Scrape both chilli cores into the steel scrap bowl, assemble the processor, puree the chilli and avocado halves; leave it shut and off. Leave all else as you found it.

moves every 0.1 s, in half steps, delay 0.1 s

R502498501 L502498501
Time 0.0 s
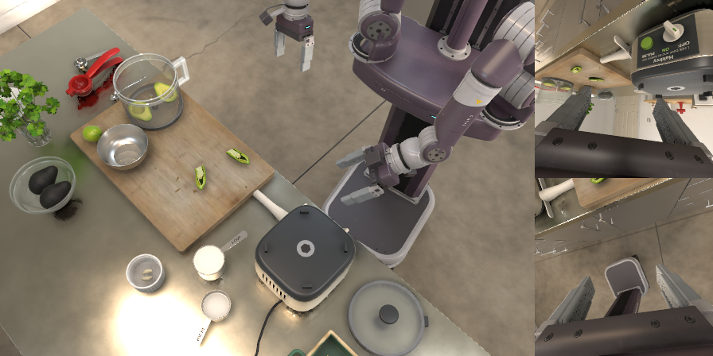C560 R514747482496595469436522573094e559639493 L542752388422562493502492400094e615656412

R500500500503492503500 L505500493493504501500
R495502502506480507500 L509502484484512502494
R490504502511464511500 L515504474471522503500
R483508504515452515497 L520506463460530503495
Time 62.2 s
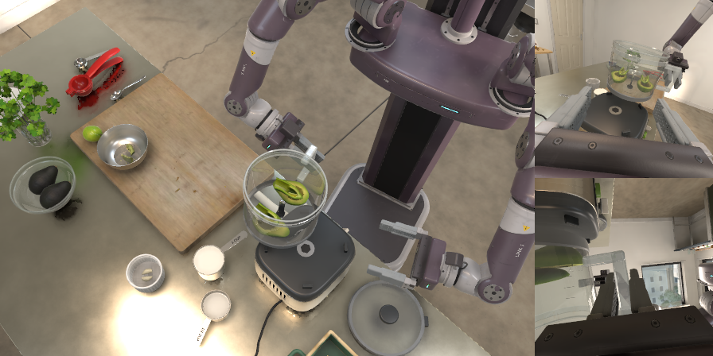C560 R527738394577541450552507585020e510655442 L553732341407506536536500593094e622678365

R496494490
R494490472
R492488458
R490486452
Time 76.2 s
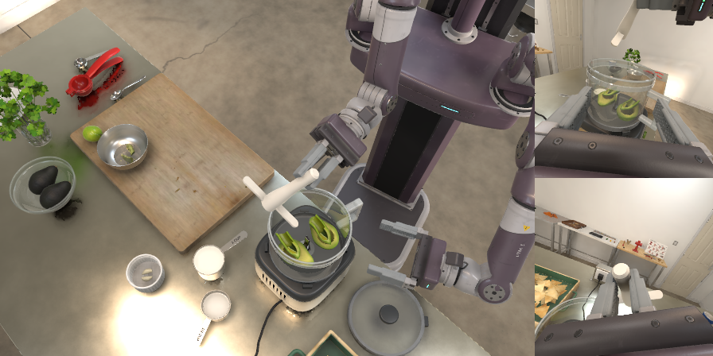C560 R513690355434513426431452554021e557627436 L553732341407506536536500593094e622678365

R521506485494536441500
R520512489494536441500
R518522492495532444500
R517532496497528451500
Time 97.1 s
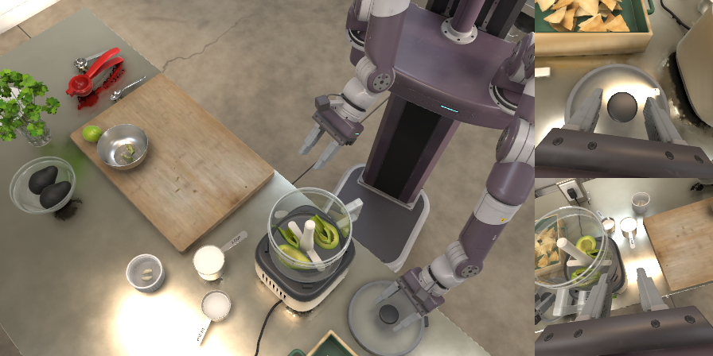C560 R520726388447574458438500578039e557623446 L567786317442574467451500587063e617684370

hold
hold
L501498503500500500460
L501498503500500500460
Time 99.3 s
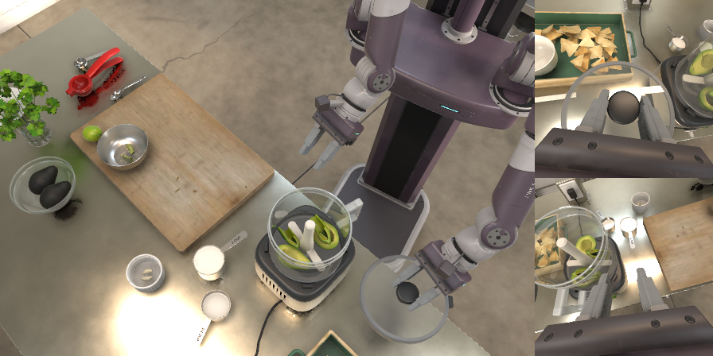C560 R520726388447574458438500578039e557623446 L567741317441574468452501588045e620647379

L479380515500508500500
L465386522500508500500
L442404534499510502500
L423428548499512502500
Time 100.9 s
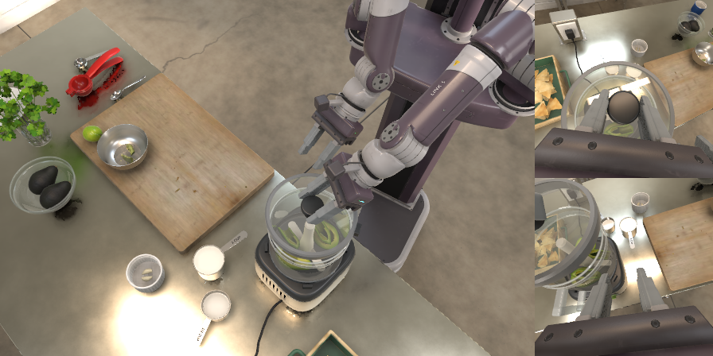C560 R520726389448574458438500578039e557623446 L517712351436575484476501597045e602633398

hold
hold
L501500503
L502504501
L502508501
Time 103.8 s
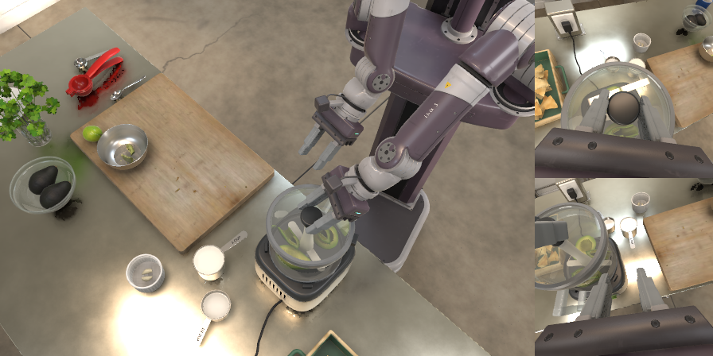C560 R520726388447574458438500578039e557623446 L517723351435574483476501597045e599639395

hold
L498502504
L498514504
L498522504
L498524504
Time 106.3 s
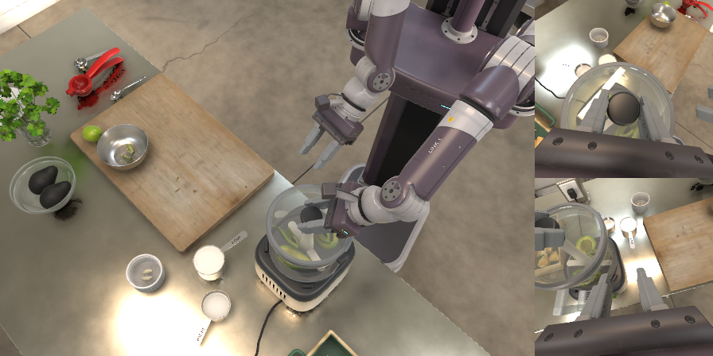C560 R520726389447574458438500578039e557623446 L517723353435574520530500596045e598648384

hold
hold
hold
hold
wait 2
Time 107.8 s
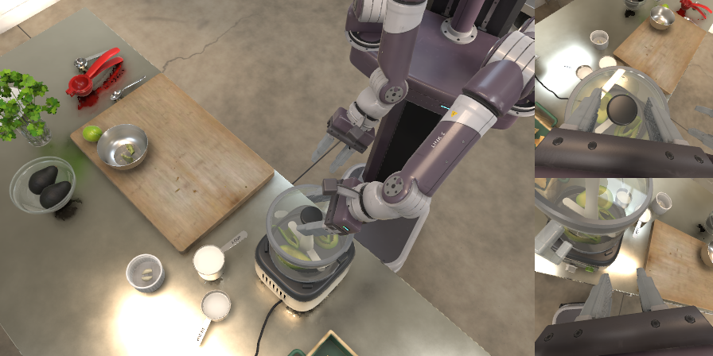C560 R529735390448580469415455527039e561626437 L517718353435574520529500596066e599645386

R529546497558438527500 L542442529
R528548494556438528500 L544450529
R528548490556438528500 L537462526
R526550489556438526500 L519480517
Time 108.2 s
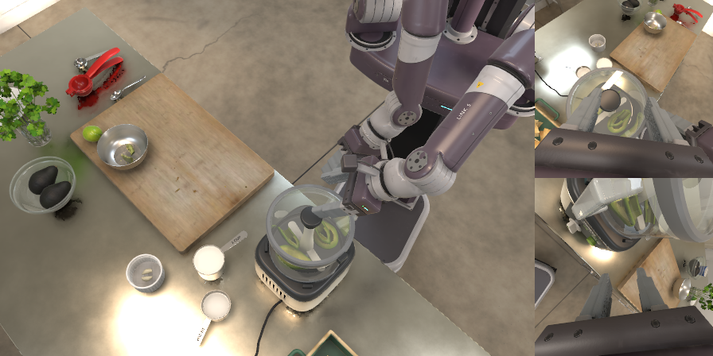C560 R535745389443580479428440466039e567634426 L525706358435574519529500596066e607635392

R525552487556438526500 L506492507
R523552486556438526500
R523552486556438528500
R525552487554438527500
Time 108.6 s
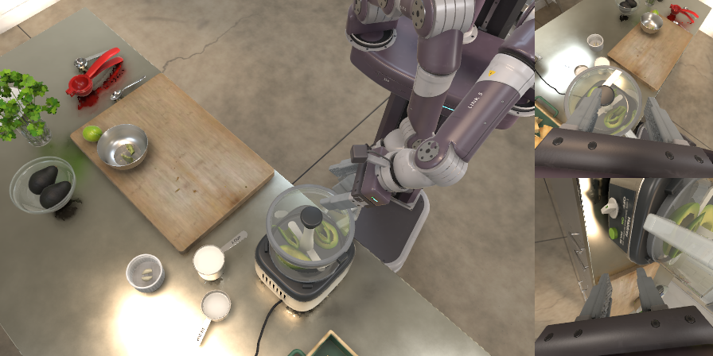C560 R540756386436575485466454418039e575647415 L527704359435574520529500596066e609633393

R525552487556438526500
R526552485556438526500
R526552485556438526500
R523548486555440525500
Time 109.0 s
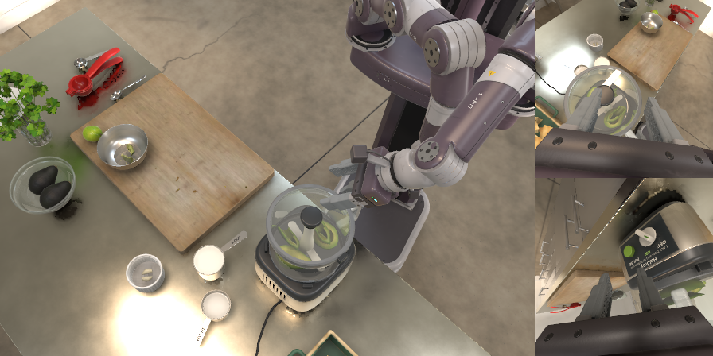C560 R545768382428568484515492401039e584662408 L528704359435574520530500596066e609632393

R522546488553442524500
R524540490545448521500
R520532493538456518500
R515524495530466512500
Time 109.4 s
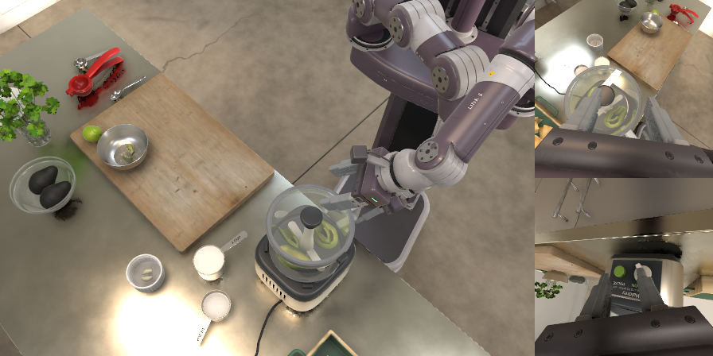C560 R551778379424561478550534421039e591675406 L528704359436574520530500596066e609633393

R510516498520476508500
R506508500509488504500
hold
R499500502500500500500
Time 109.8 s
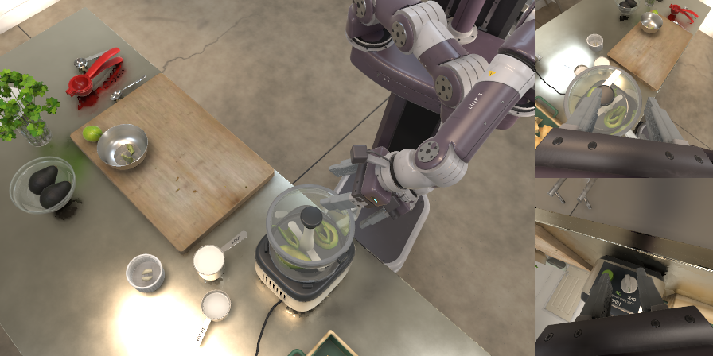C560 R553782378424559474560550438039e593680407 L528704359436574520530500596066e609633393

R499498502
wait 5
L498498506
hold
hold
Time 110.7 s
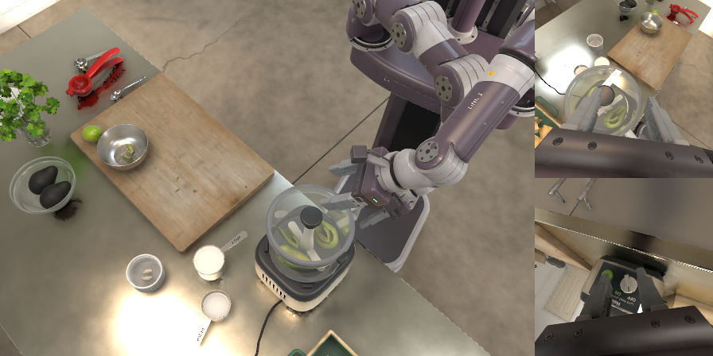C560 R553782378424559474560550438039e593680407 L527704359435574520530500596066e609633393

hold
R484506491500500500489
R471514481500500500487
R470512479
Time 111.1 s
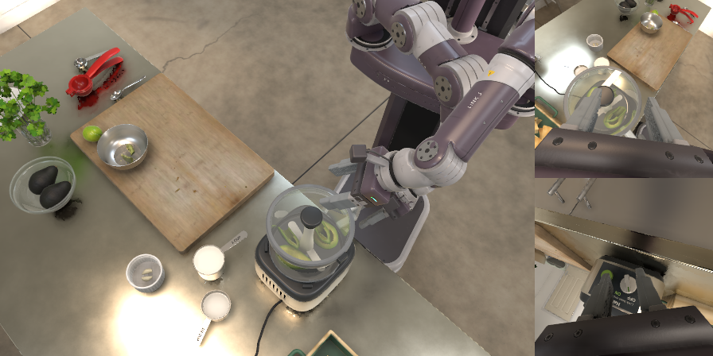C560 R552782377424559474560550438028e592681406 L527704360435574520530500596066e609632393

R475504481
R479500483
R483498484
R490496492
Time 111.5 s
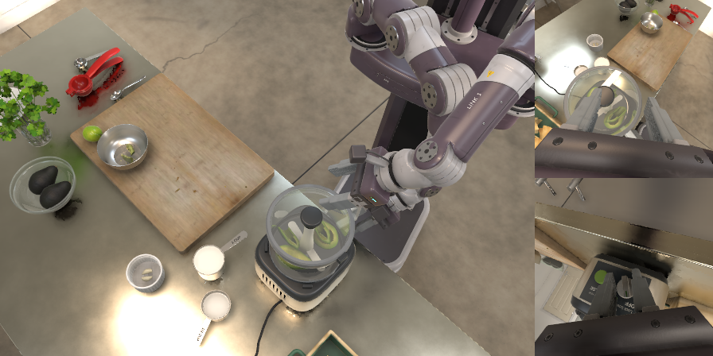C560 R546784372424559474560550438026e587683404 L527704359436574520530500596066e609632393

hold
R499498502
R499498502499500502481
hold
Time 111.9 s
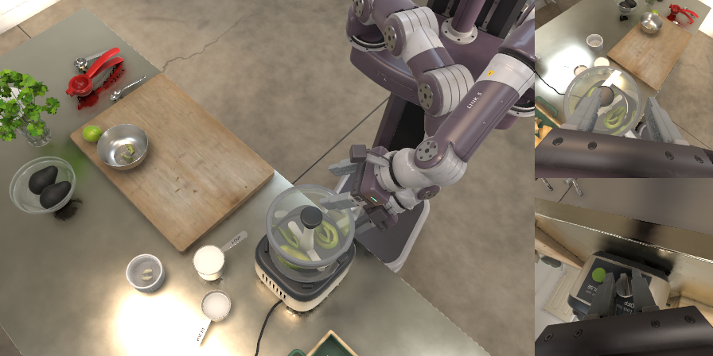C560 R545784371424559474560550438026e586683403 L527704360435574520530500596066e609632393

hold
hold
R501498503500500500500
R501498503500500500497
R501498503498500499504
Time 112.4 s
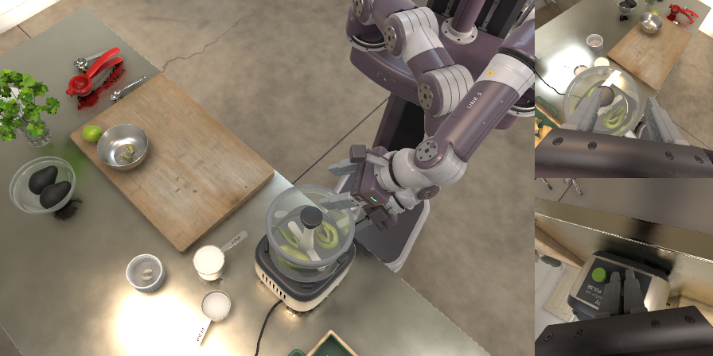C560 R545784371424559474560550438009e586684403 L527704360436574520530500596066e609632393

R502500501489500491500
R502500501478500480500 L501498503
R502500501473502476500
R500500500475502477500
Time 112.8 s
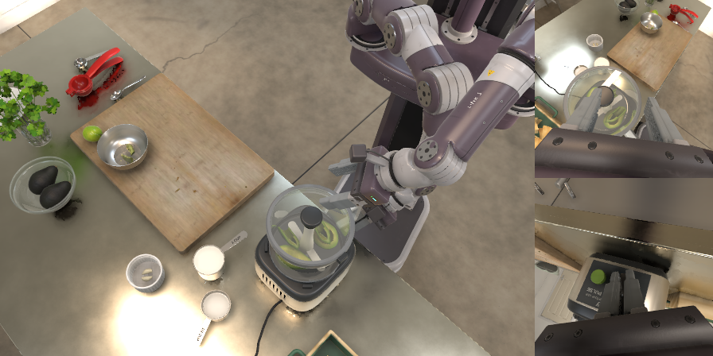C560 R545784371430563466565537434009e583680403 L527704360435574520530500596066e609632393

R500498500476502475500
R500498500476502475500
R500498500476502475500
R501498498475502477500
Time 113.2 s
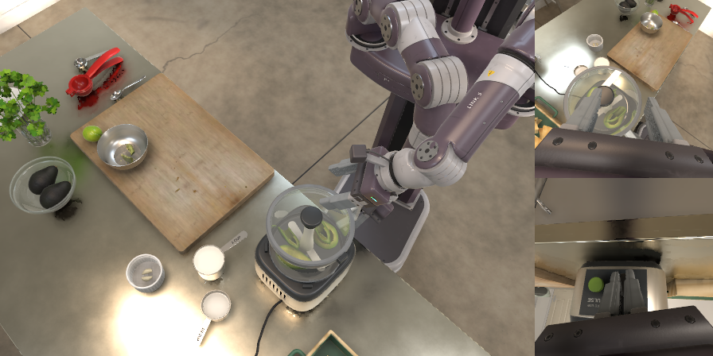C560 R546785370441567456569515430009e580677404 L527704360435574520530500596066e609633393

R499498497475502477500
R499498497475502477500
R499498497475502477500
R499496497475502477500
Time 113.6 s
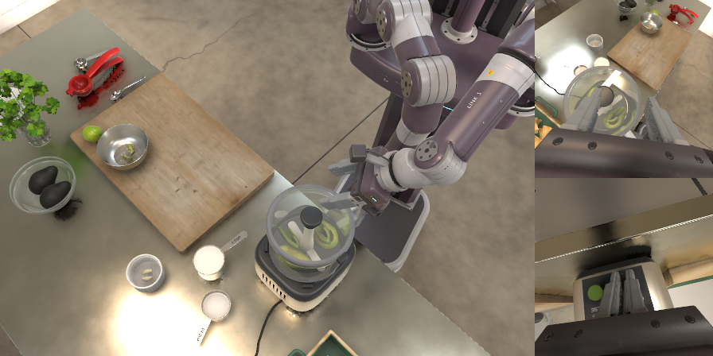C560 R546785370453567443570489429009e575677404 L527704360436574520530500596066e609633393

R499496497473502476500
R499496497473502476500e465518490 Le500502500
R497496497475502477500
R497496497477502477500
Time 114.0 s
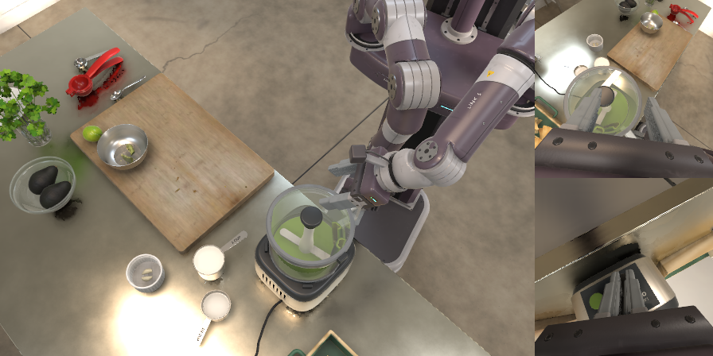C560 R547785370466563431565462434009e568680403 L527704359436574520530500596066e609633393

R496496498484502487500
hold
R496498498498502499500
hold
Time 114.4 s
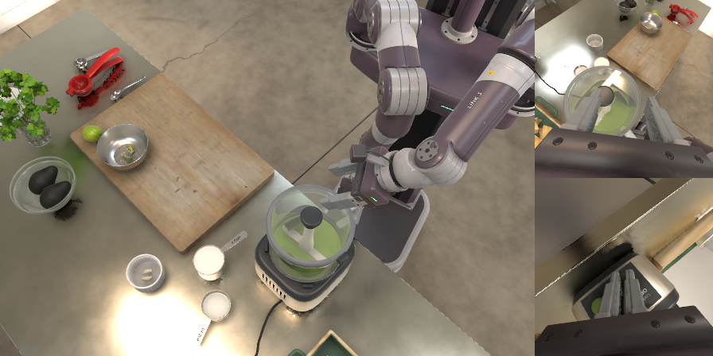C560 R547784369472559424561449439009e564683402 L527704360435574520530500596066e609633393

hold
hold
hold
hold
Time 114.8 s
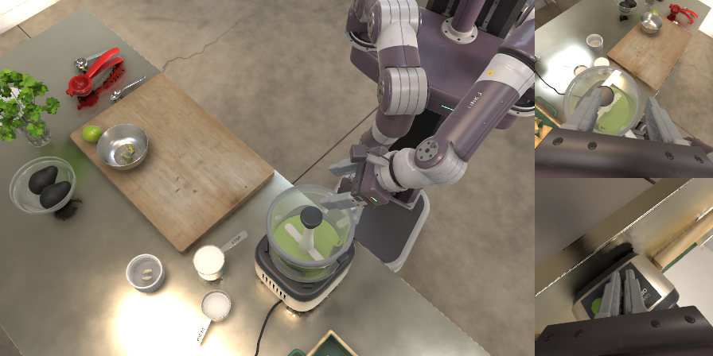C560 R547784369472559424560449439009e564683402 L527704360436574520530500596066e609633393

hold
hold
hold
hold
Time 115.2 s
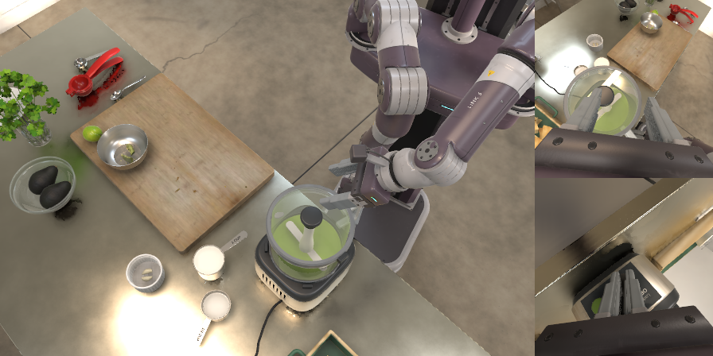C560 R547784369472559424560449439009e564683402 L527704360435574520530500596066e609633393

hold
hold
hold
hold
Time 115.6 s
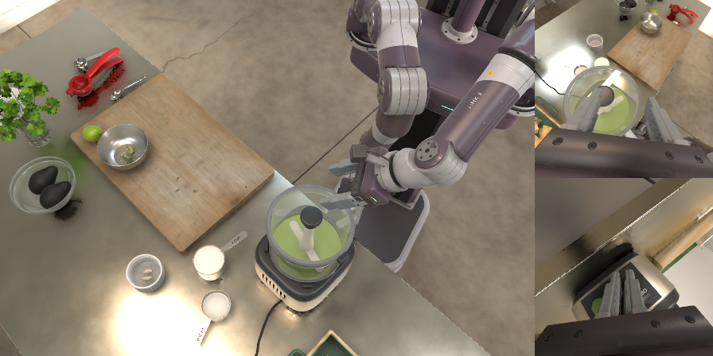C560 R547784369472559424560449439009e564683402 L527704360435574520530500596066e609633393

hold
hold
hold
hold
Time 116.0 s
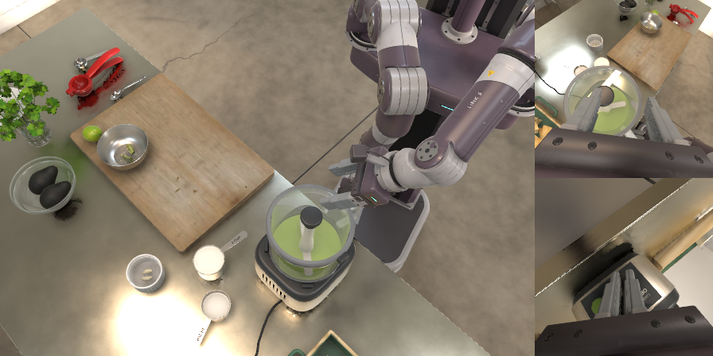C560 R547784369472559424560449439009e564683402 L527704360435574520530500596066e609633393

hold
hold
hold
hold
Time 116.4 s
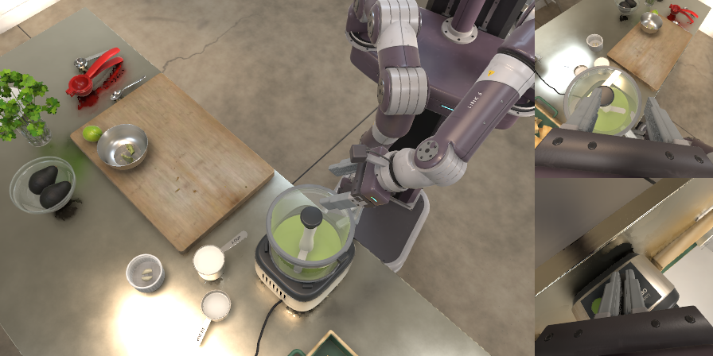C560 R547784369472559424560449439009e564683402 L527704360435574520530500596066e609633393

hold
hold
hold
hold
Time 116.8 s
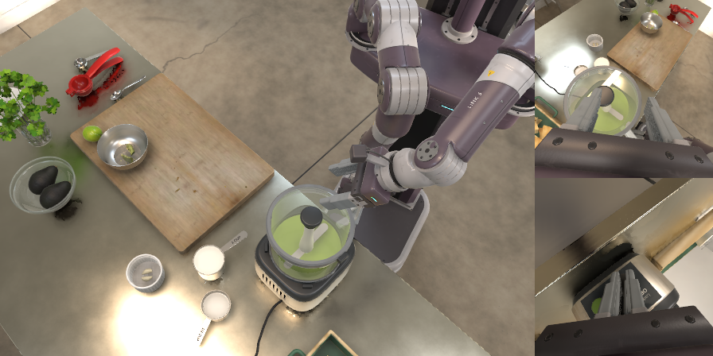C560 R547784369472559424560449439009e564683402 L527704360435574520530500596066e609633393

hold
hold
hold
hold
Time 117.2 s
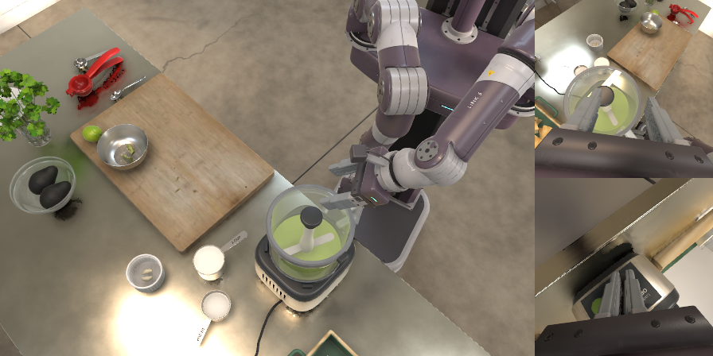C560 R547784369472559424560449439009e564683402 L527704360435574520530500596066e609633393

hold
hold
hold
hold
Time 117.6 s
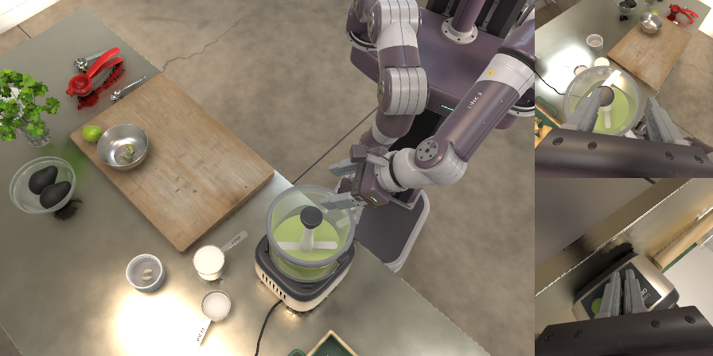C560 R547784369472559424560449439009e564683402 L527704360435574520530500596066e609633393

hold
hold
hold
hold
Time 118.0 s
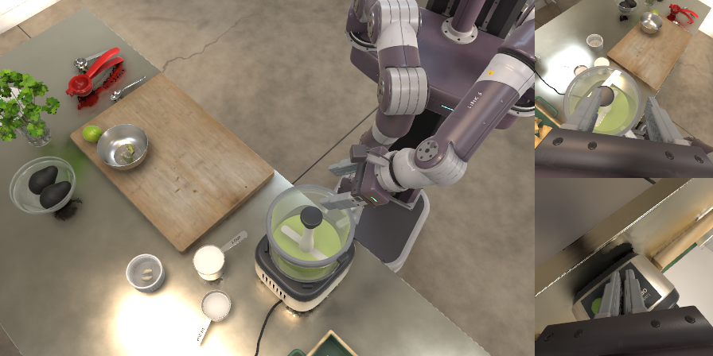C560 R547784369472559424560449439009e564683402 L527704360435574520530500596066e609633393

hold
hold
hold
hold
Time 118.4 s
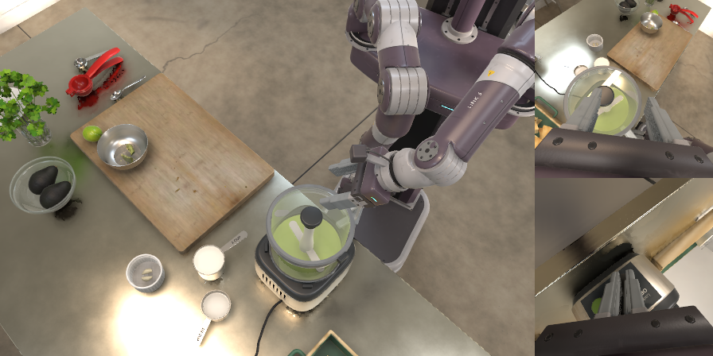C560 R547784369472559424560449439009e564683402 L527704360435574520530500596066e609633393

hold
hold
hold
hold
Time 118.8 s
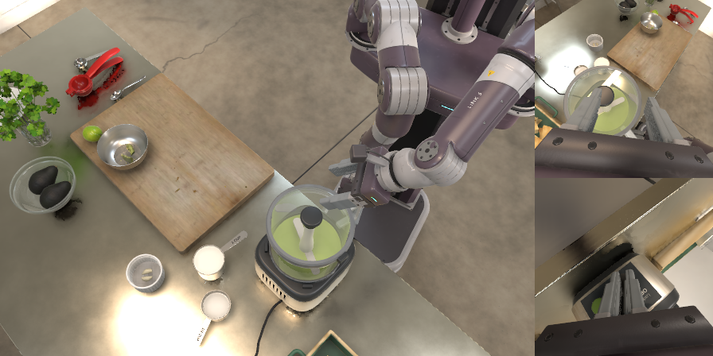C560 R547784369472559424560449439009e564683402 L527704360435574520530500596066e609633393

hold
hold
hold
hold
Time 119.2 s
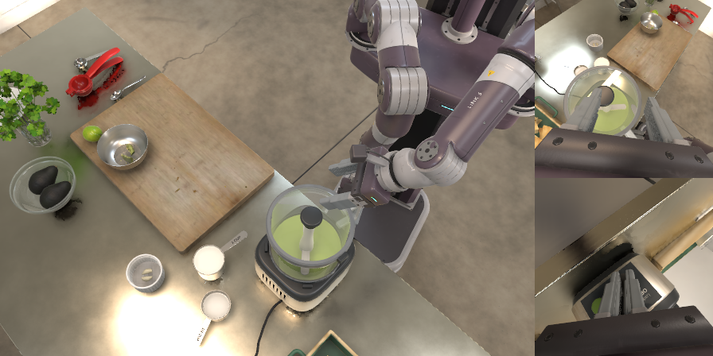C560 R547784369472559424560449439009e564683402 L527704360435574520530500596066e609633393

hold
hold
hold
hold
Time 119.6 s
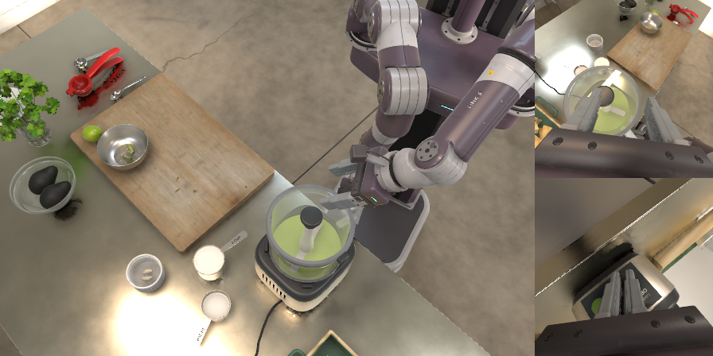C560 R547784369472559424560449439009e564683402 L527704360435574520530500596066e609633393

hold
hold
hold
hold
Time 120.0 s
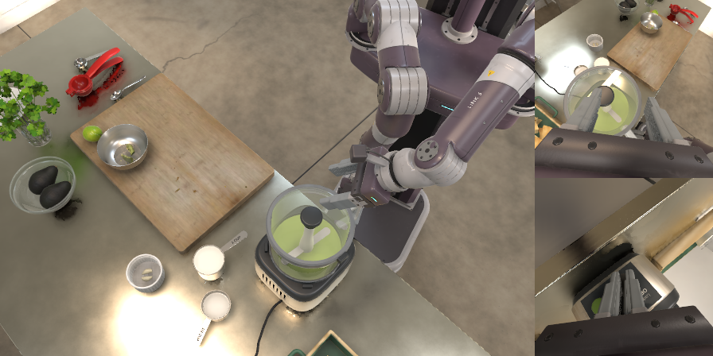C560 R547784369472559424560449439009e564683402 L527704360435574520530500596066e609633393

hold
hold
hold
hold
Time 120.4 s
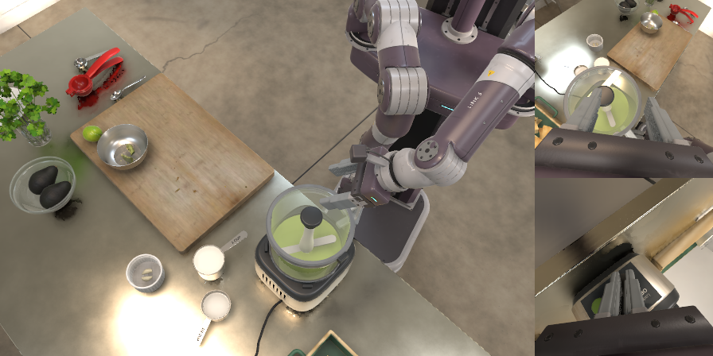C560 R547784369472559424560449439009e564683402 L527704360435574520530500596066e609633393

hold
R496498500509502510500
R496498500519502521500
R495498502526502526500
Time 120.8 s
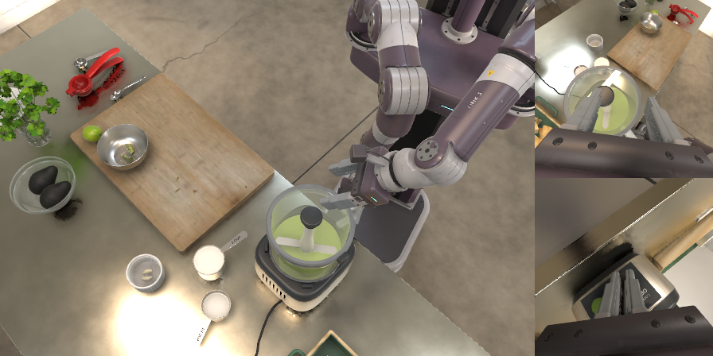C560 R547784369471560426562452437009e565682402 L527704360436574520530500596066e609633393

R495498502526502526500
R495498502526502526500
R495498502526502526500
R495498502524502525500
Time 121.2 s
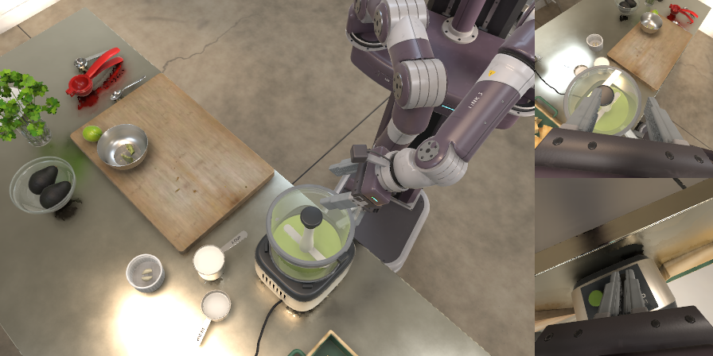C560 R546785370457567440569481430009e573677403 L528704360435574520530500596066e608633393

R495498502524502525500
R495498502526502526500
R497498503526502526500
R497498503524500525500
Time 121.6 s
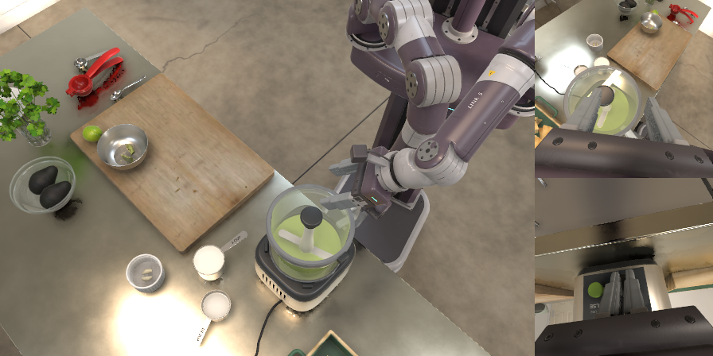C560 R546785370445568452570505429009e578677403 L528704360435574520530500596066e608633393

R497498503524500525500
R497498503524500525500
R497496503524500525500
R497498503524500525500
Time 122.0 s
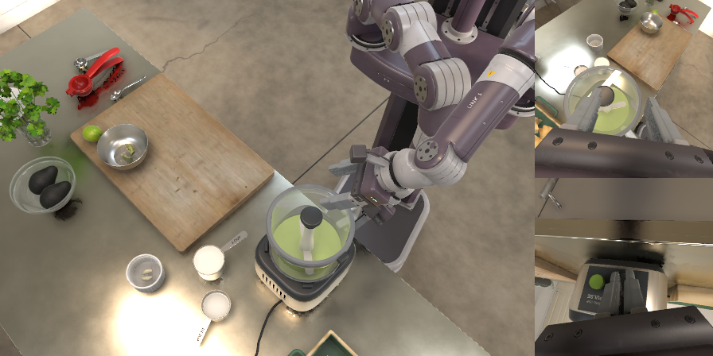C560 R545785371433565464567531432009e583679403 L527704359435574520530500596066e609633393

R497498503524500525500
R499498502515500517500
hold
hold
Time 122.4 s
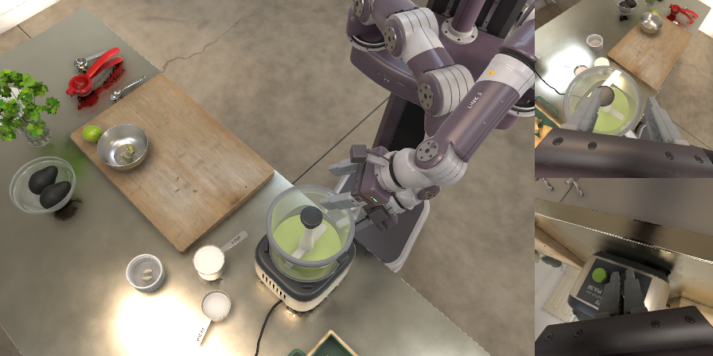C560 R545784371424559475560551438009e586684403 L527704360435574520530500596066e609633393

R499498502501500503517
hold
hold
hold
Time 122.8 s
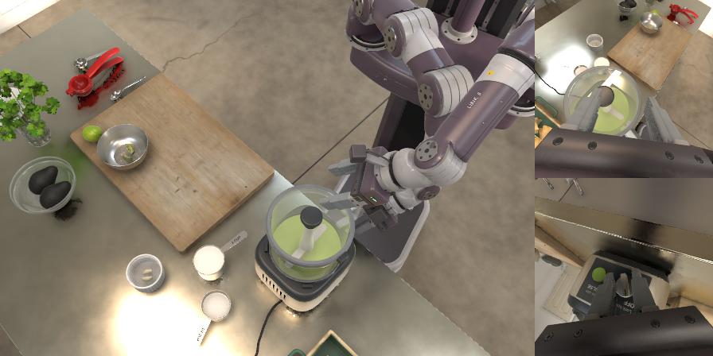C560 R545784371423559474560551438026e586684403 L527704359436574520530500596066e609633393

hold
hold
R502498505
R514492514
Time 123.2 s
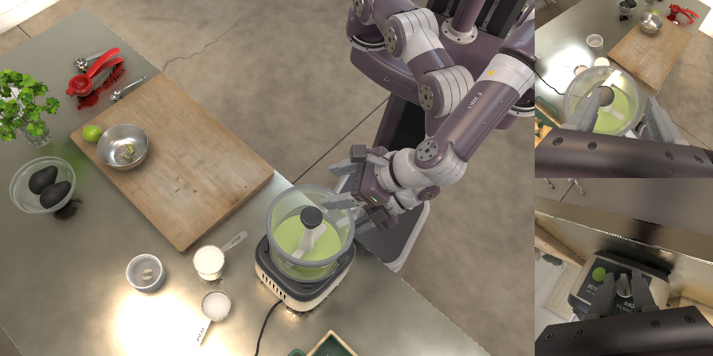C560 R545784371423558475559552439026e586684403 L527704360435574520530500596066e609633393

R523486527500500500504
R528482538
R527478544500500500514
R525472558
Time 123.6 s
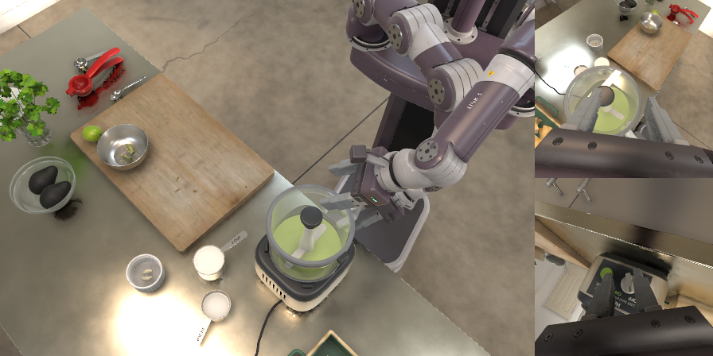C560 R550782377423558474560552439040e590681405 L527704359435574520530500596066e609633393

R523466568502502501507
R521468565
R516474554
R508486534499500502500
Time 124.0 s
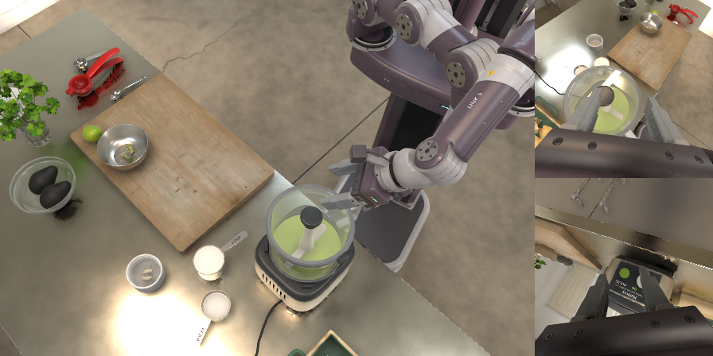C560 R555775389423558475560552439047e598674410 L527704360436574520530500596066e609633393

hold
hold
hold
hold
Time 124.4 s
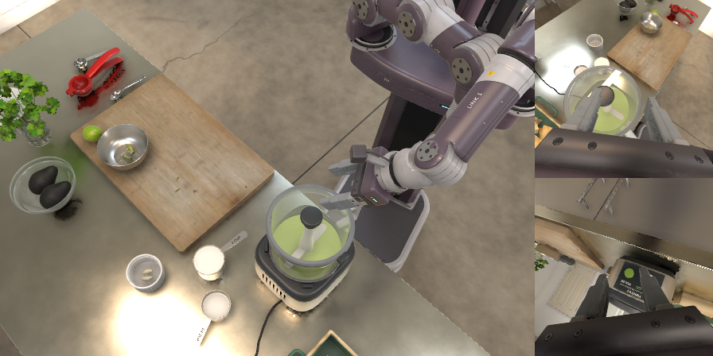C560 R556774392423558474559552439047e600672412 L527704359436574520530500596066e609633393

hold
hold
hold
hold
hold
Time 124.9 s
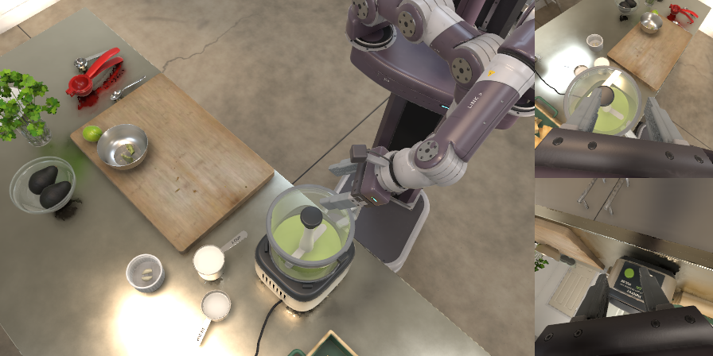C560 R556774392422558474559553439047e600672412 L527704360435574520530500596066e609633393

hold
hold
hold
hold
